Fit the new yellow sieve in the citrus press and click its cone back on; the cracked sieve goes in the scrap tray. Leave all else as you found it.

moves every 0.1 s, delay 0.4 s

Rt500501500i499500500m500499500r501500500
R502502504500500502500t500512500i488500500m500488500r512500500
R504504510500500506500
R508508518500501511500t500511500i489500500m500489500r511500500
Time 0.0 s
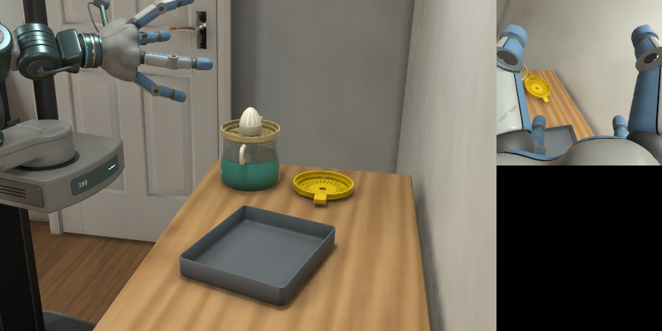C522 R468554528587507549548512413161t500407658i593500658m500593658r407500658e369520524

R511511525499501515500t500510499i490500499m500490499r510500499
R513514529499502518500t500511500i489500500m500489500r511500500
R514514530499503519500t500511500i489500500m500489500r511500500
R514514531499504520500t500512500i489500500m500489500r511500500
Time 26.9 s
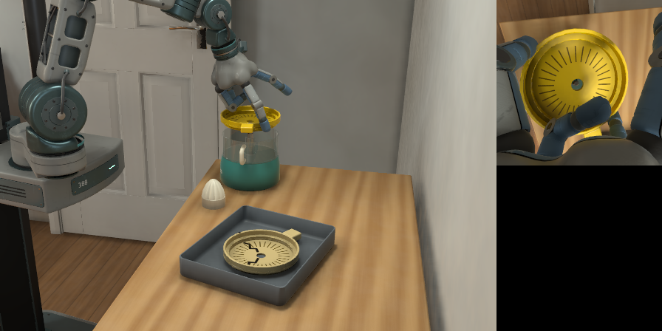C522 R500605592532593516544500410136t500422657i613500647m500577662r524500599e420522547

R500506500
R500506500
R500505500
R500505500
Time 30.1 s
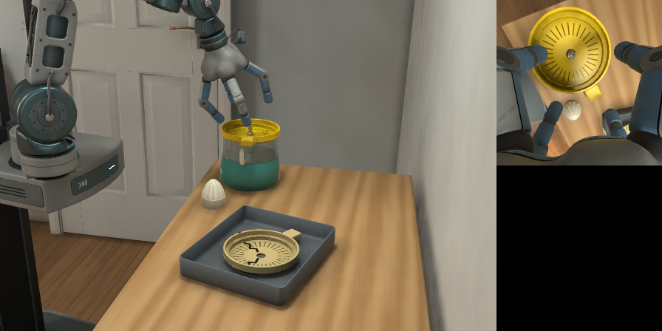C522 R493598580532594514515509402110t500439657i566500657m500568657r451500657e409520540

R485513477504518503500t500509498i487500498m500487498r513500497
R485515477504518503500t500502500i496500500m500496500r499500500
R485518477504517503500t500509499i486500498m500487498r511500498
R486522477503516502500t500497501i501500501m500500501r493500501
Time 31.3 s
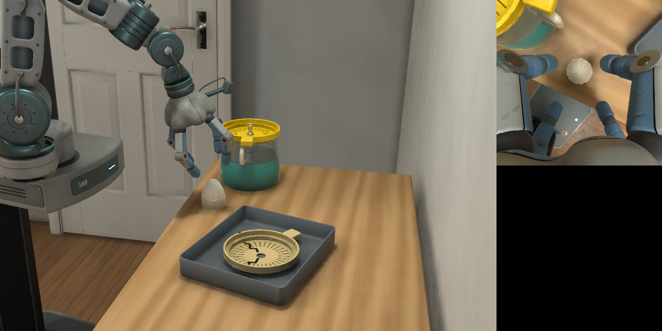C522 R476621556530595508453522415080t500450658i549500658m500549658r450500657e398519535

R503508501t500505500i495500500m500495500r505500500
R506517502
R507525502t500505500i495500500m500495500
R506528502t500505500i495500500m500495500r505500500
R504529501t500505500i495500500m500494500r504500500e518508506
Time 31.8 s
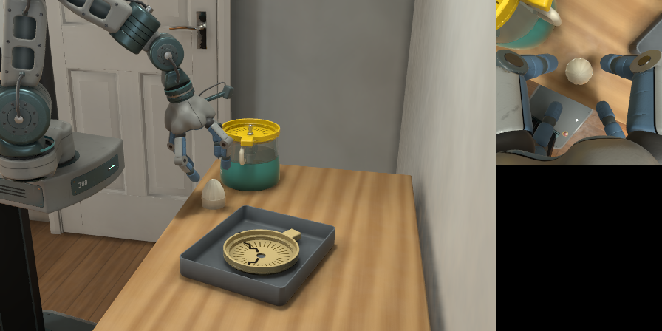C522 R477624556530595508453522415077t500452658i548500658m500548658r452500657e400520535

R502526500t500505500i495500500r504500500
R500520500t500505500i495500500m500494500r504500500
R500514500t500505500i495500500m500494500r504500500
R500508500t500505500i495500500m500494500r504500500
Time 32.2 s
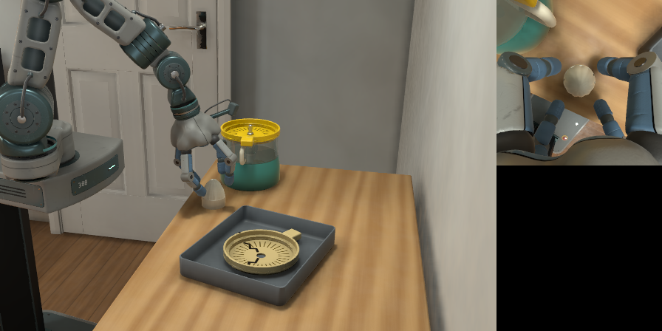C522 R479634557530595508453522415066t500458658i543500658m500543658r457500657e409522538

Rt500505500i495500500m500494500r504500500
Rt500505500i495500500m500494500r504500500
Rt500500499i495500500m500500499r504500501
Rt500500499i499500499m500500499r504500500
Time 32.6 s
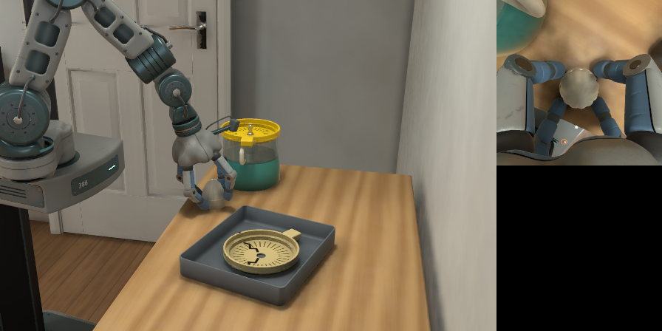C522 R479641557530595508453522415053t500464658i537500658m500536658r461500657e414525539

Rt500509497i489500496m500487495r510500497
Rt500523491i470500485m500467485r529500486
Rt500533484i454500472m500452471r545500473
Rt500535481i451500467m500449466r548500469
Rr547500469
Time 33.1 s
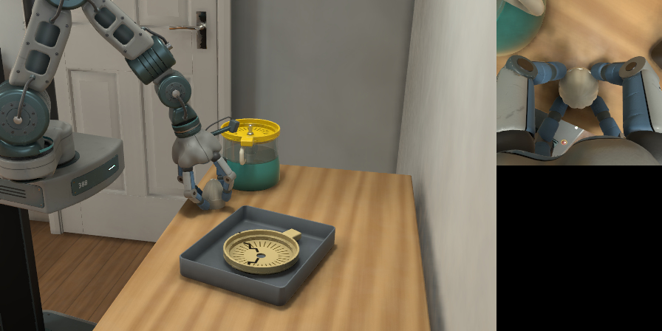C522 R479641557530595508453522415049t500466657i533500657m500534657r465500657e414525539

hold
hold
R500491500
R500480500
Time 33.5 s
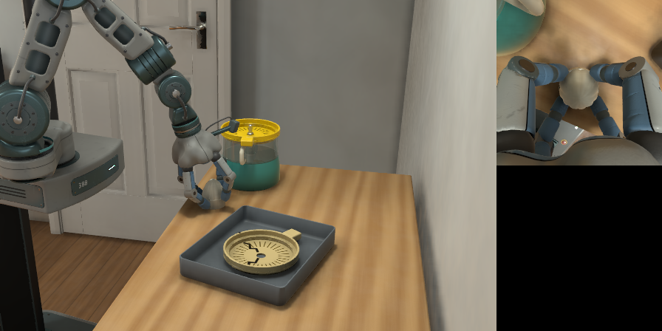C522 R479641557530595508453522415046t500468656i532500657m500533657r467500657e414525539

R501467501
R502457503
R503451506
R505450509500499500500
R508451514500498500500
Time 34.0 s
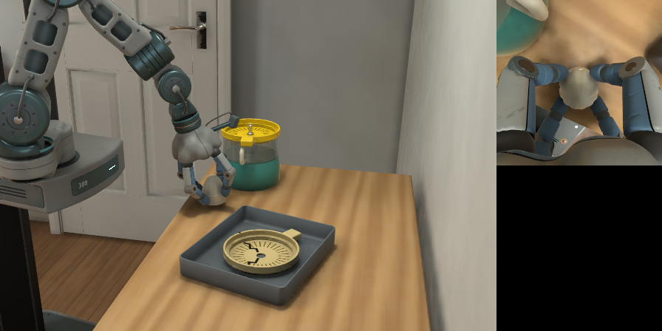C522 R479635557530595508453522415046t500468656i532500657m500533657r467500657e408522537

R512454520500498500500
R516459527500498500500
R519465532500498500500
R522473537500497500500
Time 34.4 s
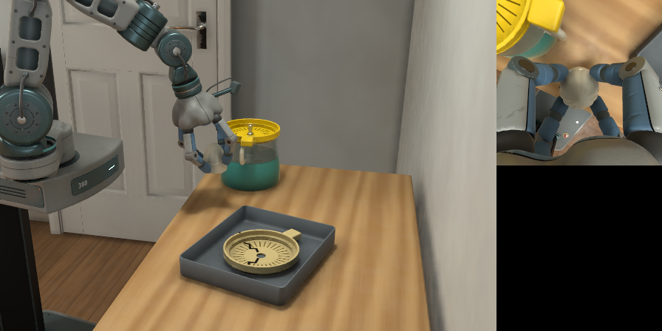C522 R481614560531595508454522414046t500468656i532500657m500533657r467500657e399519535

R523482540500496500500
R523491541500496500500
R522498538500497500500
R518509529500498499500
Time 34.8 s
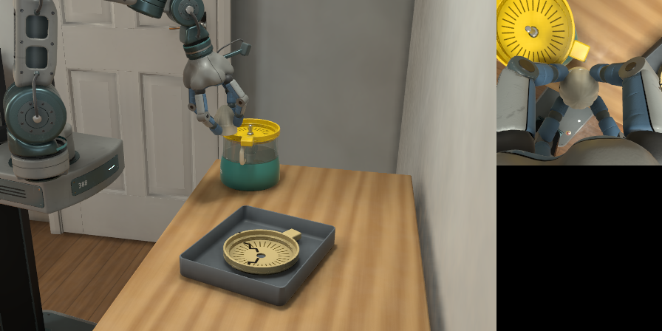C522 R488597571530595509456522413046t500468656i532500657m500533657r467500657e406519538

R512519520500498499500
R505520510
R501515503
R500508500501500500500t500533483m501450466
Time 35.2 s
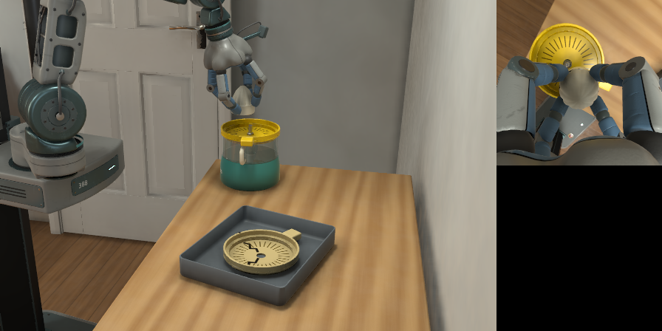C522 R498595588529595510461522411046t500468656i532500657m500533657r467500657e418521546

hold
hold
hold
hold
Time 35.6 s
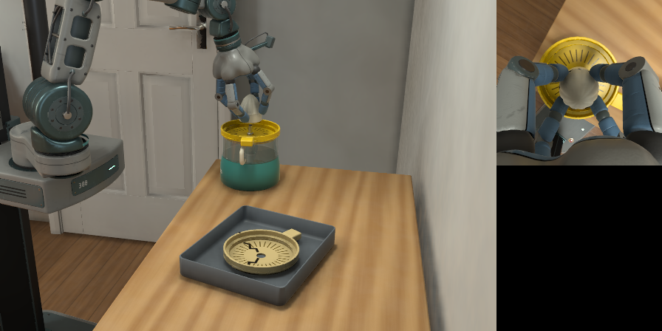C522 R500602592530595511462522410046t500468656i532500657m500533657r467500657e421522549

R499501500
R499503501
R500504501
R500505500
R500505500
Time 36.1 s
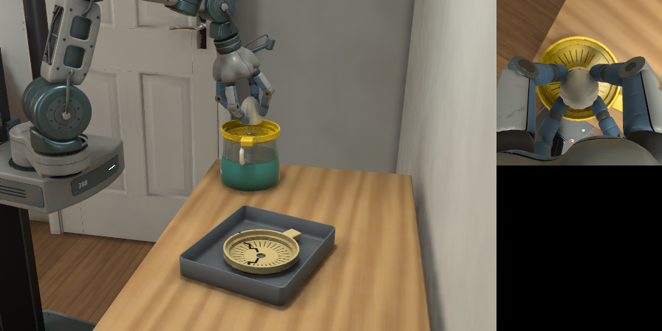C522 R500602592529595511462523410046t500468656i532500657m500533657r467500657e421522549

R500505500i452501467m501450466r547501468
R500506500
R500506500
R500505500
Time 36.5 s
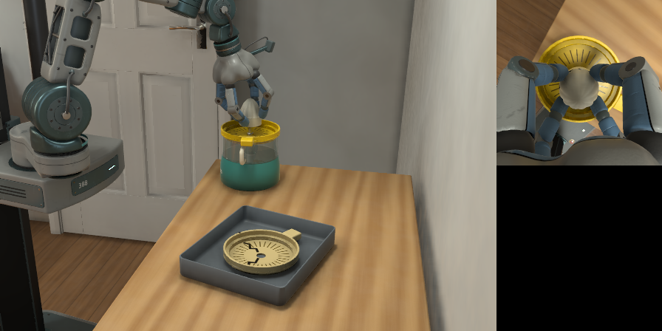C522 R500604592529595511462522410046t500468656i532500657m500533657r467500657e422522549

R500505500
R500506500
R500506500
R500505500
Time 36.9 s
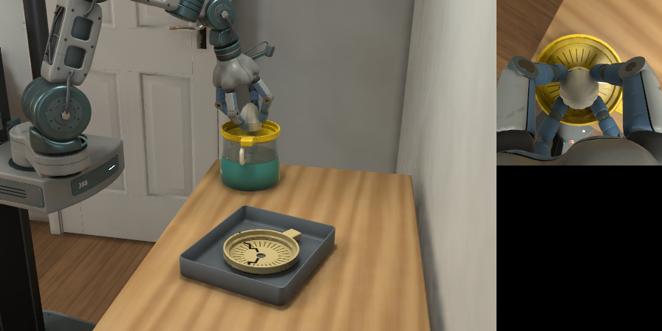C522 R500607592529595511462523410046t500468656i532500657m500533657r467500657e422523549

R499506500
R499508500
R500510500i452501466m501450466r547501468
R500512500i452501466m501450466r547501468
